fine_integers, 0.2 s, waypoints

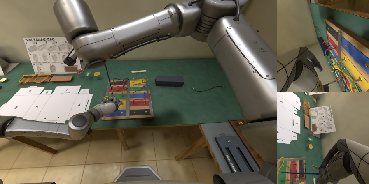R 553 148 359, 33 -33 -89, 70 71 -1, 0, tips 18 43 122, 19 59 123, 7 49 68, -11 46 60. L 518 143 123, 92 10 -38, -11 99 0, 23, tips 15 -23 123, 17 -78 124, 6 -47 80, -11 -44 71. Base. Head -2 49. Camera 134 -1 628, 66 -3 -75, -4 -100 0
55348,14840,35888,10141,24909,-2542,0,1849,4347,12224,1925,5884,12326,662,4895,6759,-1070,4615,5999,51819,14347,12268,-1018,19539,741,2295,1518,-2344,12272,1687,-7777,12372,643,-4742,7988,-1059,-4362,7137,0,0,0,-404,8484

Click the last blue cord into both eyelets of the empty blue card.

55350,14833,35894,10141,24908,-2544,0,1848,5342,11719,2067,5033,11898,660,4898,6753,-1073,4617,5992,51821,14333,12269,-1011,19538,750,2309,1509,-2308,12232,1642,-7807,12362,634,-4743,7967,-1060,-4355,7119,-10,4,2,-405,8480
